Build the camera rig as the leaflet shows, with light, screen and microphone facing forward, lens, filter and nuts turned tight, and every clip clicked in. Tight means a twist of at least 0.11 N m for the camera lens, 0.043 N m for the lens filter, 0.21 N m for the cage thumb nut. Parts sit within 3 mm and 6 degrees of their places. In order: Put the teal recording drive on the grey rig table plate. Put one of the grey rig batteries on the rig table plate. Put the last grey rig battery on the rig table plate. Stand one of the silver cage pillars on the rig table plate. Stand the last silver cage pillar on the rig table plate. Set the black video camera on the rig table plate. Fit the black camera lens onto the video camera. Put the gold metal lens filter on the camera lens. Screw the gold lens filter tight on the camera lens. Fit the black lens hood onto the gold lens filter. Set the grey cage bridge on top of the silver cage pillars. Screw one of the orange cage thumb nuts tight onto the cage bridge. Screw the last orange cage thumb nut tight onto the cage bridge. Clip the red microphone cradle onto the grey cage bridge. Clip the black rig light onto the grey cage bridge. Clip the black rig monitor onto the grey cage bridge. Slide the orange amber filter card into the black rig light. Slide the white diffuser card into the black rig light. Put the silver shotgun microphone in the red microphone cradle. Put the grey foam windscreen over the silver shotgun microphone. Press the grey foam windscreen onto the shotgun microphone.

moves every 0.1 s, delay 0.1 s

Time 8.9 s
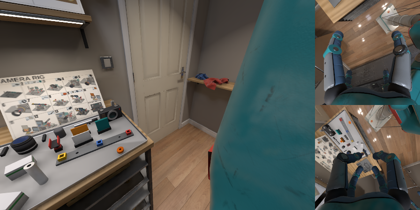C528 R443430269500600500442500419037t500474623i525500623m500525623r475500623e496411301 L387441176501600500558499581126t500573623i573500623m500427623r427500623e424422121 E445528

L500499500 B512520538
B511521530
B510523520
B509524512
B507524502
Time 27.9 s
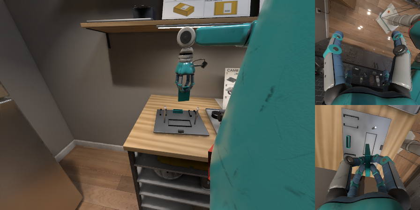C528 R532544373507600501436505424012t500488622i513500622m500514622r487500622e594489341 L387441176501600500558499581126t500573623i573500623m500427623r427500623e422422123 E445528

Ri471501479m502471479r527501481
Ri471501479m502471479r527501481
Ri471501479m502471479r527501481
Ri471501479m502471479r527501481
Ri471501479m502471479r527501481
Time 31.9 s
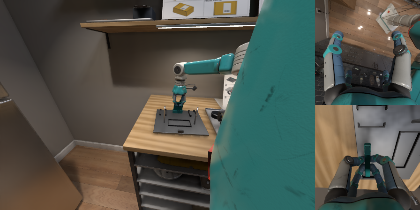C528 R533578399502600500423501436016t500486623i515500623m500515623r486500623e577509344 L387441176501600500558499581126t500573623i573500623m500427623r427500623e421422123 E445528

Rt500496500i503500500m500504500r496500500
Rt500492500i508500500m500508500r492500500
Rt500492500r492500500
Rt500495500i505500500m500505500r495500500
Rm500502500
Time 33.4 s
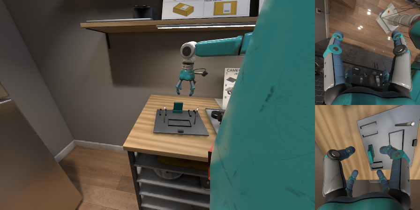C528 R545552395507599516406511469077t500455623i545500623m500545623r455500623e599492337 L387441176501600500558499581126t500573623i573500623m500427623r427500623e421422124 E445528

R548493480507531505500
R551498479506533506500
R553502478505533507500
R553506476503533507500
R553509475501534508500
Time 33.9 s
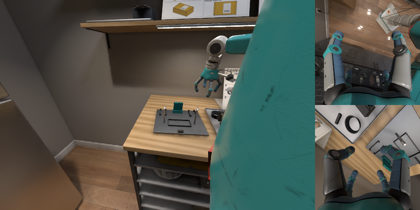C528 R572551384508597523404501529077t500454623i545500623m500545623r454500623e618495315 L387441176501600500558499581126t500573623i573500623m500427623r427500623e421422124 E445528

R552511475499534508500
R551513474498534508500
R549515474497534507500
R548518474496534507500
R547520474495534507500
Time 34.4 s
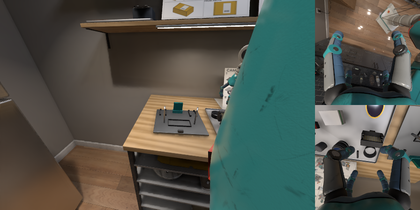C528 R600558369506599516442491581077t500454623i545500623m500545623r454500623e625502293 L387441176501600500558499581126t500573623i573500623m500427623r427500623e421422124 E445528

R546521474494534506500e500515473
R543523474493532505500
R539526476493528504500
R529525482495518503500
R517523488498509501500
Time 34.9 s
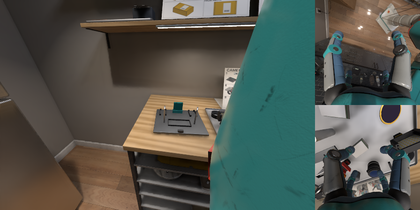C528 R623571355501600502497498600077t500454623i545500623m500545623r454500623e624509282 L387441176501600500558499581126t500573623i573500623m500427623r427500623e421422124 E445528

R508514493
hold
hold
R500499500
hold
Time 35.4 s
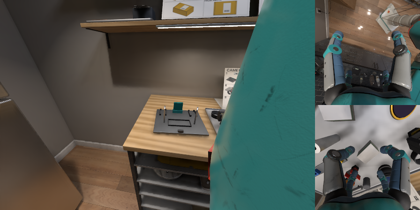C528 R626577353500600501501499600077t500454623i545500623m500545623r454500623e624510281 L387441176501600500558499581126t500573623i573500623m500427623r427500623e421422124 E445528

hold
hold
R499499501
hold
hold
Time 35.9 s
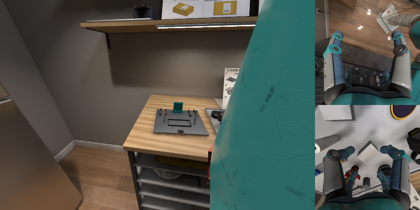C528 R626577353500600501501499600077t500454623i545500623m500545623r454500623e623510281 L387441176501600500558499581126t500573623i573500623m500427623r427500623e421422124 E445528

hold
R500511500t500504500i495500500m500495500r505500500
R500523500t500516498i478500496m500478496r523500496
R500527500499501500500t500505500i494500500m500493500r507500500
R500524500t500499501i502500501m500503501r498500501
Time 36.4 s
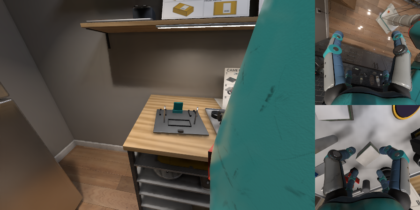C528 R626583353500600501501499600057t500463622i535500622m500534622r466500622e621514283 L387441176501600500558499581126t500573623i573500623m500427623r427500623e421422124 E445528

R500515501t500494501
R500509500i506500501r493500501
Ri502500500r497500500
Rm500501500
Rt500504500i495500500m500496500r505500500
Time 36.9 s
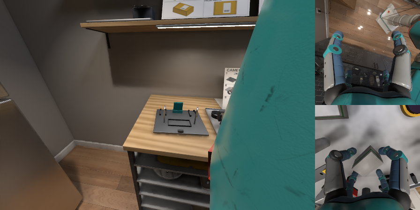C528 R626589353500600500502500600069t500459623i542500624m500542623r458500623e620516284 L387441176501600500558499581126t500573623i573500623m500427623r427500623e421422124 E445528

Rt500512500i488500500m500488500r512500500
Rt500512500i488500500m500488500r512500500
Rt500513500i487500500m500487500r513500500
Rt500511499i500500499m500487499r500500499
Rt500507497i484500495m500488496r515500495
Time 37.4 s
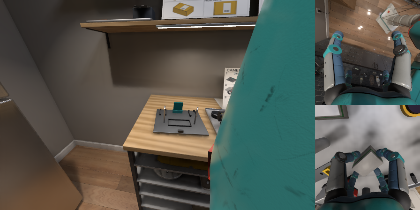C528 R626589353500600500502500600042t500473623i535500625m500529624r465500625e620516284 L387441176501600500558499581126t500573623i573500623m500427623r427500623e421422124 E445528

Rt500517490i466500483m500474485r534500483
Rt500528481i452500467m500464471r548500468
Rt500529480i450500464m500463470r549500465
Ri451500465m500464472 L500499499
Rr549500466
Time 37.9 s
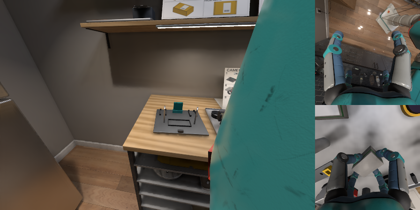C528 R626589353500600500502500600031t500477621i533500623m500521620r467500622e620516284 L387441176501600500558499581126t500573623i573500623m500427623r427500623e421422124 E445528

hold
Rt500528482
R500497499
R500488499
R499477500501501501500
R494464504501504503500
R487455508501509505500
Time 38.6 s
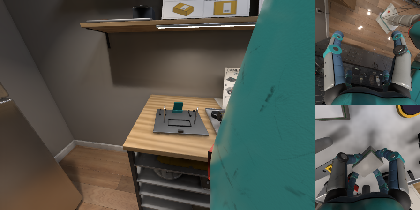C528 R625583353499600501503499600031t500477621i533500623m500521620r467500622e622513282 L387441176501600500558499581126t500573623i573500623m500427623r427500623e421422123 E445528

R473457515501514507500
R461464520501517508500
R454473524500518508500
R450480525499519507500
R448485525498519506500
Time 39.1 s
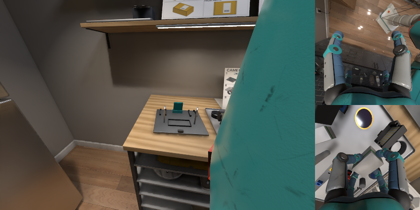C528 R607564363487599504531500595031t500477621i533500623m500521620r467500622e620513291 L387441176501600500558499581126t500573623i573500623m500427623r427500623e421422124 E445528

R447488523498518505500
R446490523497518504500
R446492523497519503500
R446494523497520502500
R445496522497520501500
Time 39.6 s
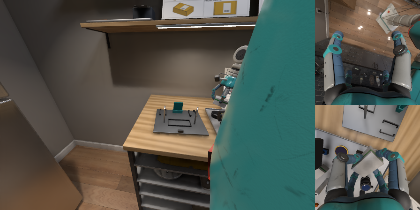C528 R577559376481598505562508578031t500477621i533500623m500521620r467500622e609520308 L387441176501600500558499581126t500573623i573500623m500427623r427500623e421422123 E445528

R444498521496520501500
R444499520496520500500
R444501519496521499500
R444503518496522498500
R443505518496524497500
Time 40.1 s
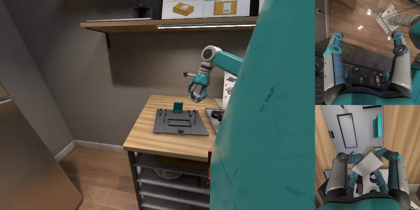C528 R547560388484599505587512548031t500477621i533500623m500521620r467500622e588525326 L387441176501600500558499581126t500573623i573500623m500427623r427500623e421422123 E445528

R443508517496524496500
R444513515496525495500
R446518513497525495500
R454527510498522495500
R464534508498518495500
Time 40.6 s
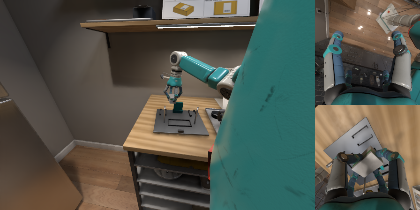C528 R517568396494600502600506504031t500477621i533500623m500521620r467500622e558527337 L387441176501600500558499581126t500573623i573500623m500427623r427500623e422422123 E445528

R480534504499511497500
R492528501
R500516500501501500500
hold
hold
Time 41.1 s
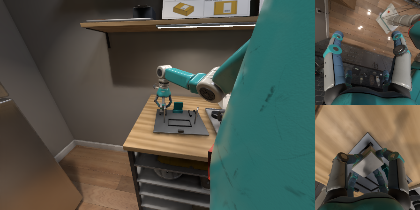C528 R509582398499600501600501490031t500477621i533500623m500521620r467500622e549528337 L387441176501600500558499581126t500573623i573500623m500427623r427500623e421422123 E445528

hold
hold
Rt500527482i451499465m500464474r549499466
R501498499
R501498499
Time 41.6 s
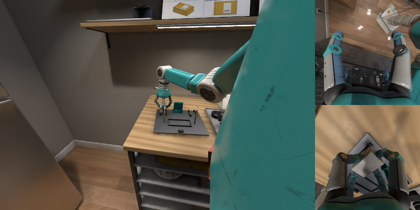C528 R509582398498600501600502490031t500477621i533500623m500521621r467500622e549528337 L387441176501600500558499581126t500573623i573500623m500427623r427500623e421422123 E445528

R501498499
hold
hold
R501499500
R501501500499500499500
